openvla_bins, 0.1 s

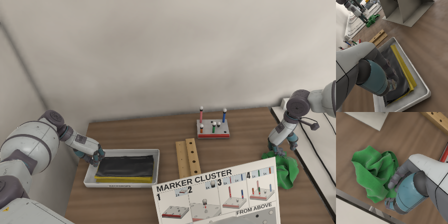R 526 166 1062, 54 61 58, -84 44 32, 25, tips 22 35 153, 30 81 154, 6 81 154. L -320 215 1033, 6 69 72, -100 -1 9, 0, tips 20 -51 152, 31 -65 155, 6 -63 154. Base. Camera 931, -6 -74 -66

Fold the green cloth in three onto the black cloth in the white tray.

128 130 130 128 127 129 54 128 128 128 128 128 128 128 128 128 128 128 128 128 128 128 0 128 128 128 128 128 128 128 128 128 128 128 128
